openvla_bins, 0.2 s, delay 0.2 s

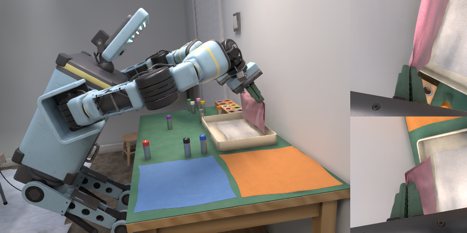R 298 -63 909, 64 72 27, -77 63 11, 2. L 284 -116 1107, 63 73 26, -77 63 11, 2. Base. Camera 1178, -11 -96 -27

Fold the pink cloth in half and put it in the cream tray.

126 131 129 128 128 128 10 126 131 129 128 128 129 1 128 128 128
